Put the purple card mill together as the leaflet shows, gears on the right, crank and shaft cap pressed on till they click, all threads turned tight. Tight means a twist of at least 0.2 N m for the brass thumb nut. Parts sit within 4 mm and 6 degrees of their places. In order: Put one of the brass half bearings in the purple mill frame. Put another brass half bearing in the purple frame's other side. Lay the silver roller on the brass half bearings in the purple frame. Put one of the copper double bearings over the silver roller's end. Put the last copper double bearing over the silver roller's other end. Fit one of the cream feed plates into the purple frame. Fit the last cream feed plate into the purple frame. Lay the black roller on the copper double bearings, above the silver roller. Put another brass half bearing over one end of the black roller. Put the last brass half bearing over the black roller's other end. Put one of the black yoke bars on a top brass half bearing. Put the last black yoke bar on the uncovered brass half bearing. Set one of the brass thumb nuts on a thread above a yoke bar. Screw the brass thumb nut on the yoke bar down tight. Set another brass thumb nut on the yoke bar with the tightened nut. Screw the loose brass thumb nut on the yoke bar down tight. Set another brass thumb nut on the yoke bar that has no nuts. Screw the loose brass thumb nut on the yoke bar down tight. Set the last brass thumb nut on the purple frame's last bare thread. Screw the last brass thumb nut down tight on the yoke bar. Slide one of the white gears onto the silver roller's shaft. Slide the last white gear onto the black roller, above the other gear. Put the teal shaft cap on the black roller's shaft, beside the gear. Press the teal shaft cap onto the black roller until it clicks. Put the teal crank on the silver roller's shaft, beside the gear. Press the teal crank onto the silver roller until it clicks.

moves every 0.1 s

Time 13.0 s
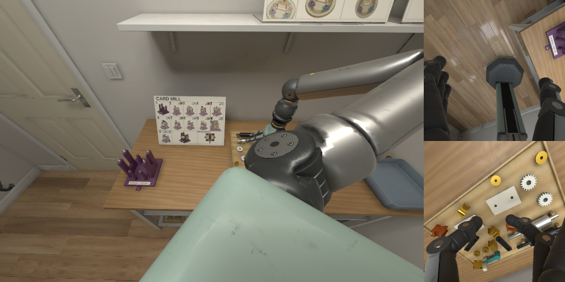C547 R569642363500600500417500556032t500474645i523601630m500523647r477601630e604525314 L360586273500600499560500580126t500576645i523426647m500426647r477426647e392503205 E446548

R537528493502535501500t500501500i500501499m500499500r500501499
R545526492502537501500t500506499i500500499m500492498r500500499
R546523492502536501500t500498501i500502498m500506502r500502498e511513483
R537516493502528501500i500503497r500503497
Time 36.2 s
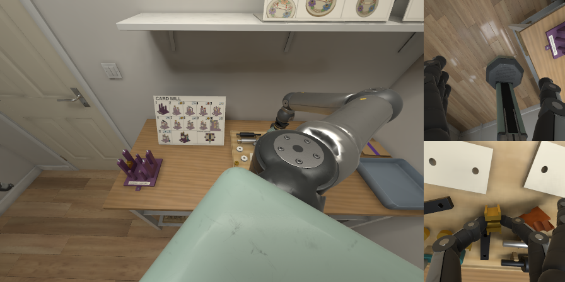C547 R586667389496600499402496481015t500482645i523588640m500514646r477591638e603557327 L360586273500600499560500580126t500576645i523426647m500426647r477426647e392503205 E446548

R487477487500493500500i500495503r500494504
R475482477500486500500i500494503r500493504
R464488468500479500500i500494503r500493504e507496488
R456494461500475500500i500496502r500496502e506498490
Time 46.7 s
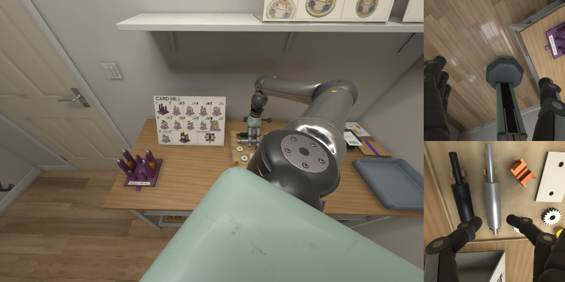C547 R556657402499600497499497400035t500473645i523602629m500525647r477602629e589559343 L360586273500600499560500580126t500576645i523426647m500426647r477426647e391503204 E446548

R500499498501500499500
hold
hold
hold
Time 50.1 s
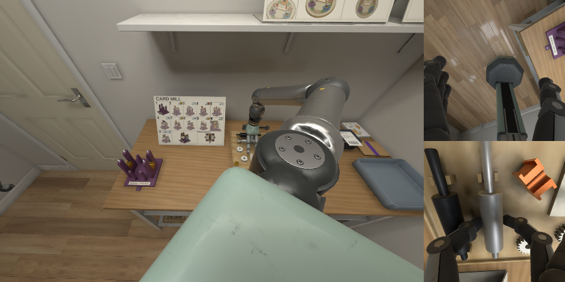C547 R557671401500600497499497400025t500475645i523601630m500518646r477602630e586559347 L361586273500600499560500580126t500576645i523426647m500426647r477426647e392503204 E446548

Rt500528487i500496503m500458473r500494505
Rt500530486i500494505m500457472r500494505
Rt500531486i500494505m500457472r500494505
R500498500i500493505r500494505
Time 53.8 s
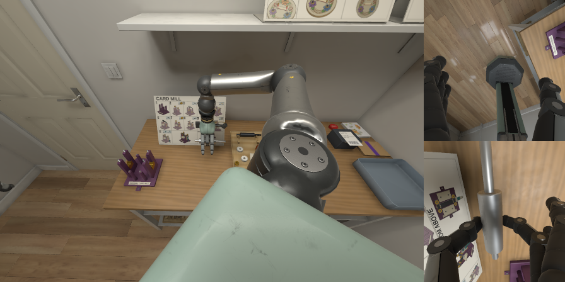C547 R490646379500600497498497400022t500476644i523578645m500516645r477581644e561556362 L361586273500600499560500580126t500576645i523426647m500426647r477426647e392503204 E446548

R445480479e451483514
R446480479e447474510
R445479479e444471506
R447477480e446474502
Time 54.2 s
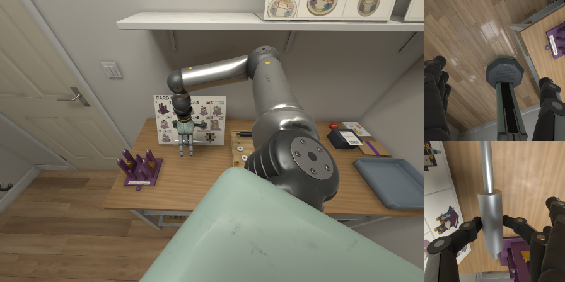C547 R466637370500600498498498400022t500476644i523578645m500516645r477581644e539545366 L361586273500600499560500580126t500576645i523426647m500426647r477426647e392503204 E446548

R446477480499500501500e446477498
R447479480e445483494
R446480480e444484490
R446482479e443482485
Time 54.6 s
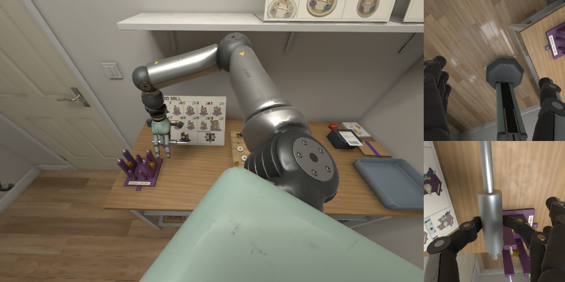C547 R442630362500600497498497400022t500476644i523578645m500516645r477581644e516537364 L361586273500600499560500580126t500576645i523426647m500426647r477426647e393503204 E446548

R445487479e443487482
R443491479e442496479
R445497479e443502476
R449501480e446506473
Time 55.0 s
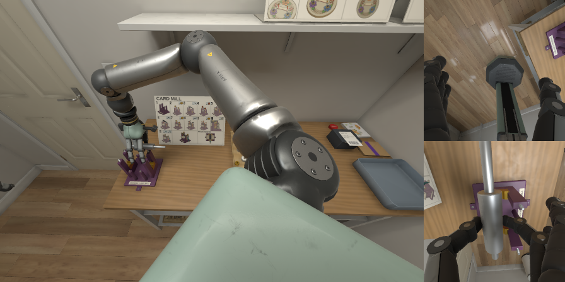C547 R418628354500600497498497400022t500476644i523578645m500516645r477581644e492534356 L361586273500600499560500580126t500576645i523426647m500426647r477426647e393503204 E446548

R459500484e455507475
R472499489e470506481
R487498494e483503489
Re493502495
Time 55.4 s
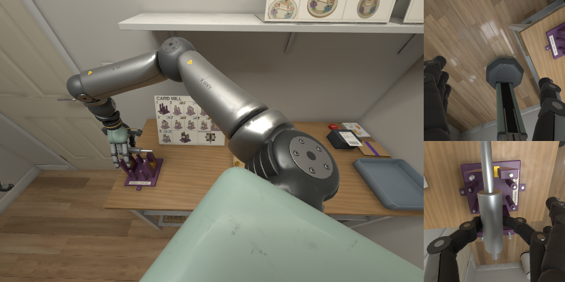C547 R407629350500600497498497400022t500476644i523578645m500516645r477581644e480536348 L361586273500600500560500580126t500576645i523426647m500426647r477426647e393503204 E446548

hold
hold
hold
hold
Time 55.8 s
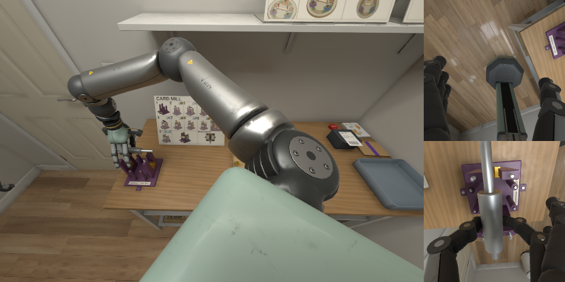C547 R407629350500600497498497400022t500476644i523578645m500516645r477581644e479536348 L361586273500600499560500580126t500576645i523426647m500426647r477426647e393503204 E446548

hold
R502498499
hold
hold
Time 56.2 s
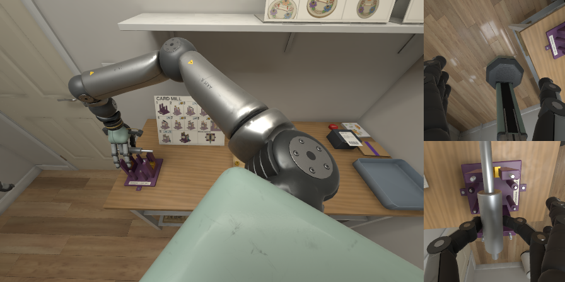C547 R407630350499600497498497400022t500476644i523578645m500516645r477581644e480536349 L361586273500600499560500580126t500576645i523426647m500426647r477426647e393503204 E446548

hold
R501505498500500498500
R501514496
R501521495500499498500
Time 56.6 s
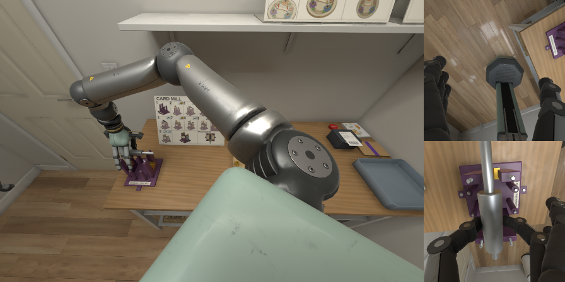C547 R407634350502600497498497400022t500476644i523578645m500516645r477581644e478538348 L361586273500600500560500580126t500576645i523426647m500426647r477426647e393503204 E446548

R501523497
R502524499501500499500
R503524499
R502522499
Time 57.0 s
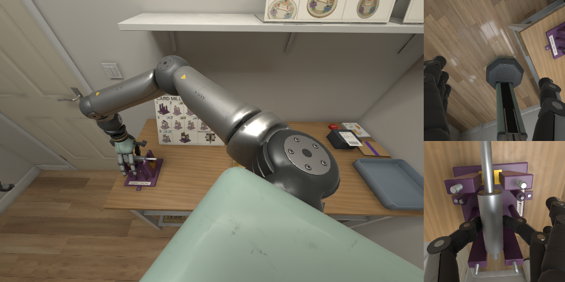C547 R408646350503600497498497400022t500476644i523578645m500516645r477581644e475545347 L361586273500600500560500580126t500576645i523426647m500426647r477426647e393503204 E446548

R501517499
R501509498
hold
R502497499
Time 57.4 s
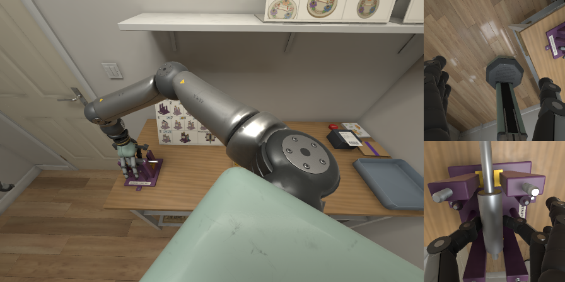C547 R407650349503600497498497400022t500476644i523578645m500516645r477581644e474549347 L361586273500600500560500580126t500576645i523426647m500426647r477426647e393503204 E446548

hold
hold
hold
R501499499
R500501499
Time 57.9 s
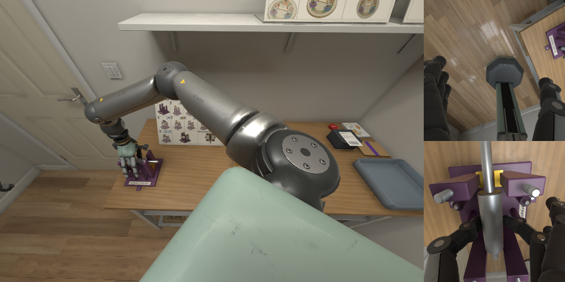C547 R407651349503600497498497400022t500476644i523578645m500516645r477581644e474549347 L361586273500600500560500580126t500576645i523426647m500426647r477426647e393503204 E446548

R501502499
R501502499500500501500
R502503499
R502504499
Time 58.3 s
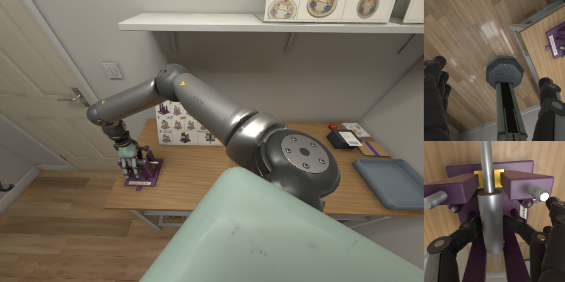C547 R407653349502600497498497400022t500476644i523578645m500516645r477581644e474550347 L361586273500600500560500580126t500576645i523426647m500426647r477426647e393503204 E446548

R501505499
R501504499
R501502499
hold
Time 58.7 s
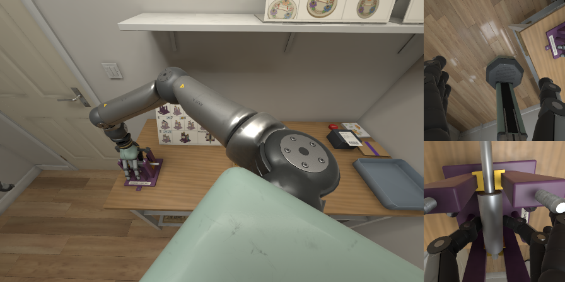C547 R407656349502600497498497400022t500476644i523578645m500516645r477581644e474552347 L361586273500600500560500580126t500576645i523426647m500426647r477426647e393503204 E446548

hold
R502499499500501500500t500522491m500467482
Rt500508498m500488496
Rt500499500m500500501
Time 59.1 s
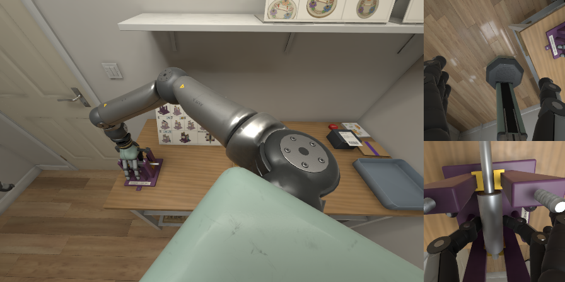C547 R407656350502600497497497400023t500476644i523578645m500516646r477581644e474552347 L361586273500600500560500580126t500576645i523426647m500426647r477426647e393503204 E446548

Rm500501500
Rt500499500
R501498499m500500499
R501487499t500498500m500502500
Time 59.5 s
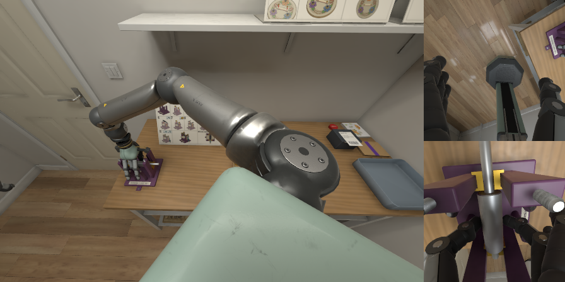C547 R407655349502600497498497400028t500473644i523578645m500519646r477581644e474552347 L361586273500600500560500580126t500576645i523426647m500426647r477426647e393503204 E446548

R501474499t500494500i500508496m500507500r500507496e501484500
R502462499500499500500t500494500i500514492m500510500r500512492e502477499
R503455500500500500500t500496500i500517490m500507500r500516489e502475498
R507452501500503500500t500499500i500513491r500513491e508473501
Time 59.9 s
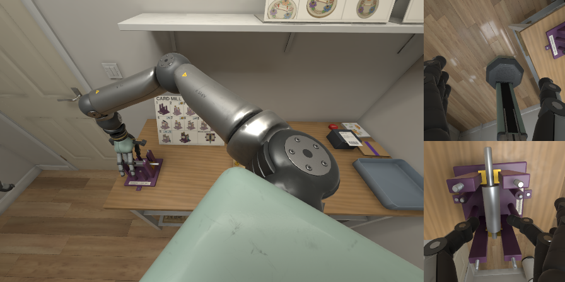C547 R407640350502600497498497400040t500469644i523589639m500527646r477591638e476542348 L361586273500600500560500580126t500576645i523426647m500426647r477426647e393503204 E446548

R514453503500508500500t500501500i500512491r500510493e515473505
R527454506500514500500t500502500r500506495e526470510
R539457509499520500500i500506495r500503497e537467513
R548464510499524500500e545473516
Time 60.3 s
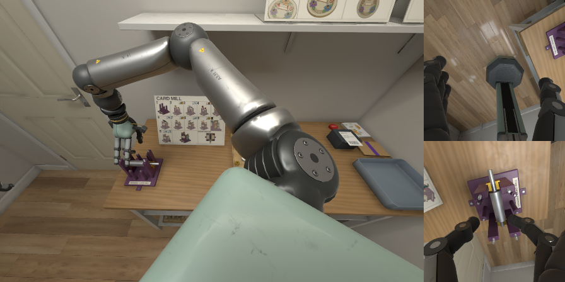C547 R418620352501600497478497403040t500470644i523601631m500527646r477600632e490528353 L361586273500600500560500580126t500576645i523426647m500426647r477426647e393503204 E446548

R553474510499525500500e549486518
R555491510499525500500r500502498e551499519
R556507509499524499500e551511519
R556516509500523499500e552517517
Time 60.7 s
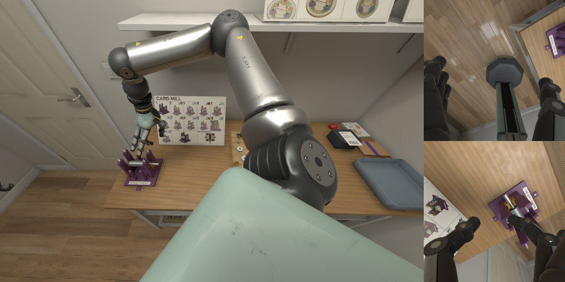C547 R441616357499600496443496418040t500470644i523602629m500527646r477597634e514526361 L361586273500600500560500580126t500576645i523426647m500426647r477426647e392503205 E446548

R556521508500523500500r500502498e551518512
R556522508500523500500e552521509
R556521507500522500500e552524505
R556522507500522500500r500504497e552523500
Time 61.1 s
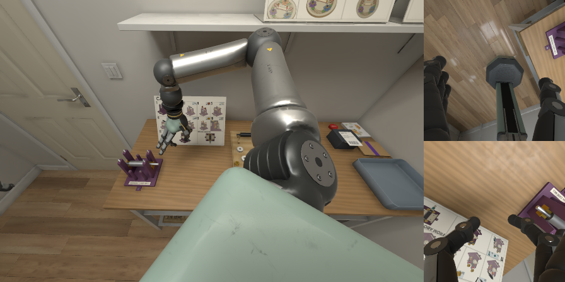C547 R466626360498600497419496442040t500470644i523602629m500527646r477595635e538536365 L361586273500600500560500580126t500576645i523426647m500426647r477426647e392503204 E446548

R556522507500522499500e551524496
R555520508500522499500e551529492
R555520509500522500500r500504496
R557519511500523500500r500504496
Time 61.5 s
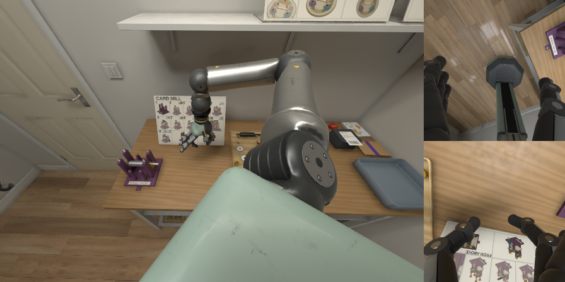C547 R490635365497600497404496473039t500470644i523602629m500527646r477599632e563548361 L361586273500600499560500580126t500576645i523426647m500426647r477426647e392503204 E446548

R553516511501521499500
R536510507501514499500
R519504504501508500500e514506492
R512501503501505499500e507499495 Le500499503
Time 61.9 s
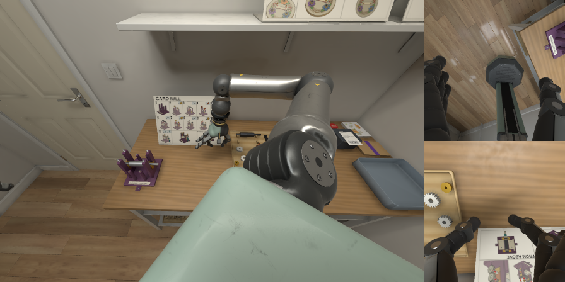C547 R506641368496600498400496496039t500470644i523602629m500527646r477599633e578558353 L361586273500600499560500580126t500576645i523426647m500426647r477426647e391503205 E446548

R511502502500504499500e507499496
R512503501500504499500e507501496
R512500503501505500500e508501495
R512501502500505500500e508500495
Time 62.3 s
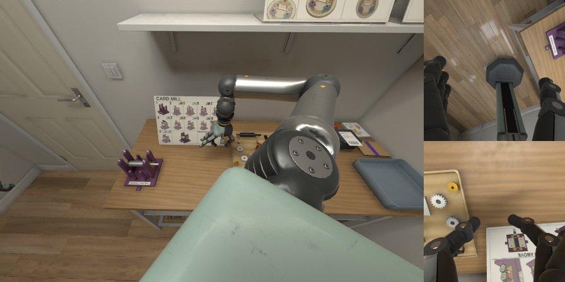C547 R511642370497600499400497503039t500470644i523602629m500527646r477599633e582558350 L361586273500600499560500580126t500576645i523426647m500426647r477426647e392503205 E446548

R511502501500504500500
R511502501500504500500
R514502503500506500500
R530505509500512500500e518496486
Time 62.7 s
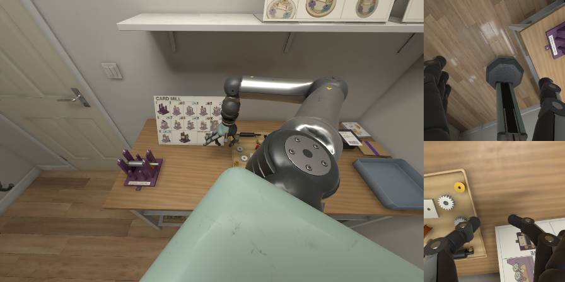C547 R517644371496600499401497510039t500470644i523602629m500527646r477599633e586559347 L361586273500600499560500580126t500576645i523426647m500426647r477426647e392503205 E446548

R548509515501519500500e525487477 Le500501503
R558510517501522500500e525481475 Le500502503
R558509517501522500500e521485476
R556509518501522499500e517490480
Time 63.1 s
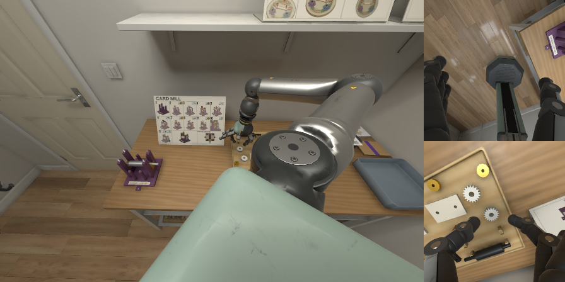C547 R539648379496600500409497540039t500470644i523602629m500527646r477599633e596552336 L361586273500600499560500580126t500576645i523426647m500426647r477426647e392503205 E446548

R555510517501522499500e513494483
R555510517501522500500e510497485
R552509516501520500500e508499488
R543507512501516500500e506500492
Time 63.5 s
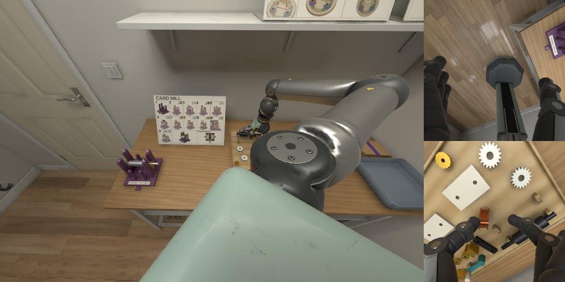C547 R563652387497600502426497568040t500470644i523602629m500527646r477599633e602550329 L360585273500600499560500580126t500576645i523426647m500426647r477426647e392503205 E446548

R529504507501511500500e503501496
R515502503501506500500
hold
R500498499500500499500
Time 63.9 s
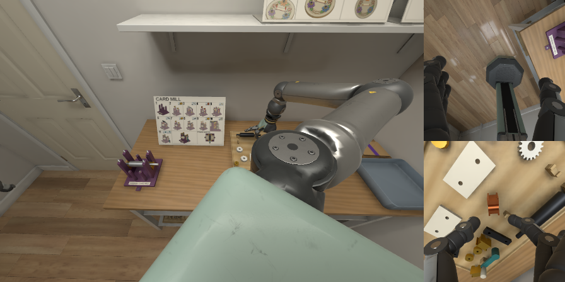C547 R571655389497600503434496575040t500470644i523602629m500527646r477599633e603551327 L360587273500600499560500580126t500576645i523426647m500426647r477426647e391504205 E446548

hold
hold
hold
hold
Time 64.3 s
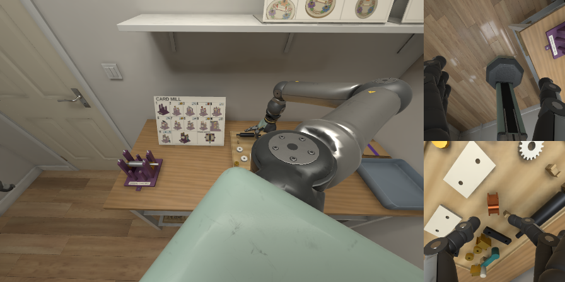C547 R571655389498600502434497575040t500470644i523602629m500527646r477599633e603551328 L360587273500600499560500580126t500576645i523426647m500426647r477426647e391504205 E446548

R499499498
hold
hold
hold
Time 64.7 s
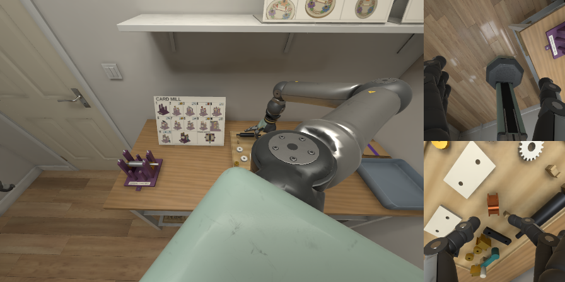C547 R571655389498600502434497575040t500470644i523602629m500527646r477599633e603551328 L360587273500600499560500580126t500576645i523426647m500426647r477426647e391504205 E446548

R500507499m500499500
R499516499
R499518499t500507498i500498502m500488497r500503498
R500515499t500501500i500501500m500499500r500504496
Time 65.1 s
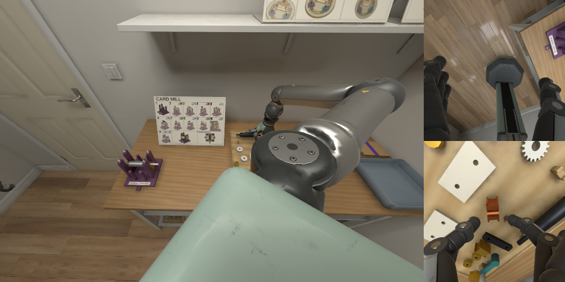C547 R570661389498600502434497575036t500471644i523602629m500525646r477599632e601552330 L360587273500600499560500580126t500576645i523426647m500426647r477426647e391504205 E446548

R501513499t500501500m500498500
R500512498t500510498i500497503m500487496r500499500
R500510498t500499501i500499500m500502501r500502499
R501509499t500500501i500501499
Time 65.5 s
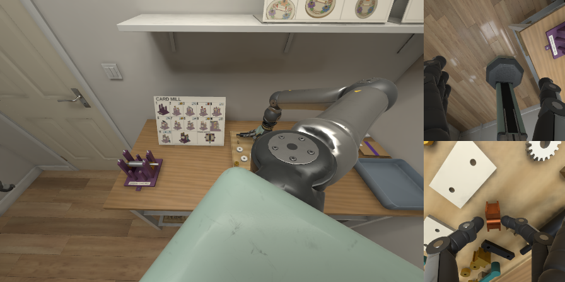C547 R570667389498600502434497575022t500477643i523600632m500516644r477601630e600553332 L360587273500600499560500580126t500576645i523426647m500426647r477426647e391504205 E446548

R500506499i500503497
Ri500503497
Ri500504496
hold
Rt500501500i500503497m500498500
Rt500505500m500495500
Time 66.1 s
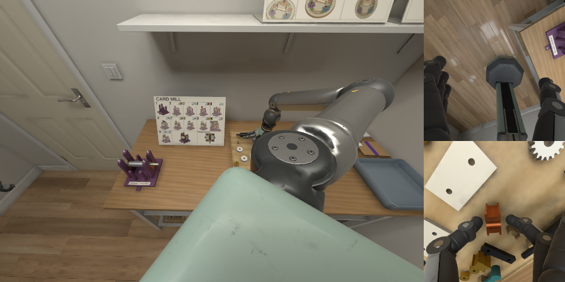C547 R570669389498600502434497575033t500474645i523600632m500524647r477603629e599553333 L360587273500600499560500580126t500576645i523426647m500426647r477426647e391504205 E446548

hold
Rt500505500m500495500
Rt500505500m500495500
Rt500505500m500495500
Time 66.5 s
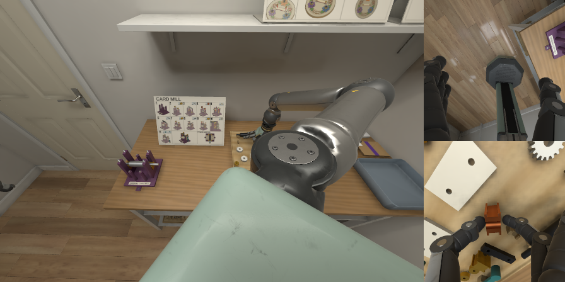C547 R570669389498600502434497575022t500479645i523599632m500519647r477603629e599553333 L360587273500600499560500580126t500576645i523426647m500426647r477426647e391504205 E446548

Rt500499500m500495500
Rt500499500m500495500
Rt500504499i500503497m500494498r500499501
Rt500512496i500501499m500485493r500495504
Rt500519493i500498502m500476488r500494505
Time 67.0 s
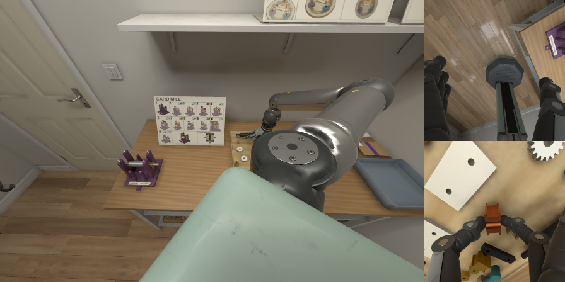C547 R570669389498600502434497575016t500481645i523598633m500514646r477600631e599553333 L360587273500600499560500580126t500576645i523426647m500426647r477426647e391504205 E446548

Rt500519492i500495504m500475487r500494505
Ri500494504m500475487r500494505
Ri500494504r500494505
R500496499i500495503r500493505
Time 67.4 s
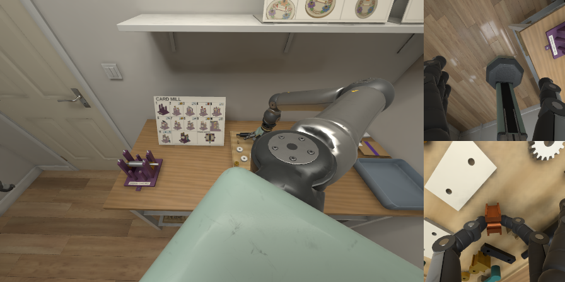C547 R570669389498600502434497575015t500482644i523591638m500514646r477594637e599553333 L360587273500600499560500580126t500576645i523426647m500426647r477426647e391504205 E446548

R500486499i500493504r500493505
R498477497
R484476491500498500500i500493504r500496503e506498493
R467480485500496500500i500494503r500498501e502503498
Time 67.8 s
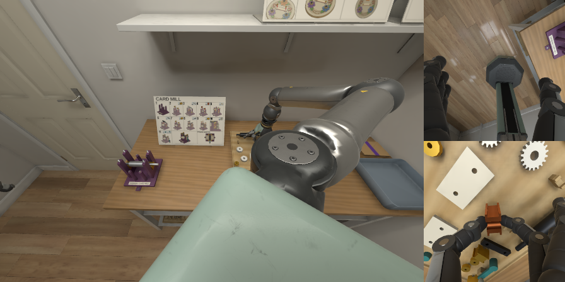C547 R565660387497600503432496574015t500482644i523584642m500514646r477588641e601552330 L360586273500600499560500580126t500576645i523426647m500426647r477426647e391503205 E446548

R452486481500494500500
R444491477500492500500i500496502r500501499
R441493476500492501500i500496502
R441493475500493501500
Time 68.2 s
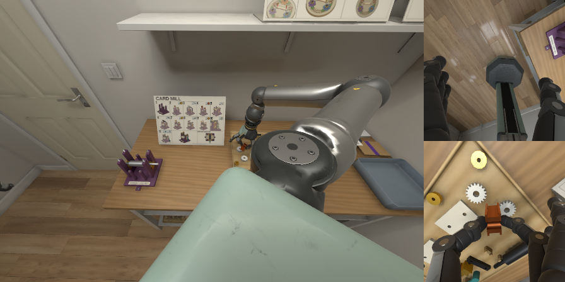C547 R541656378497600503425496566015t500482644i523579645m500514646r477584643e598553334 L360586273500600499560500580126t500576645i523426647m500426647r477426647e392503205 E446548

R441493474500493500500
R441492475500492500500
R441492476499492501500
R440491477499492501500
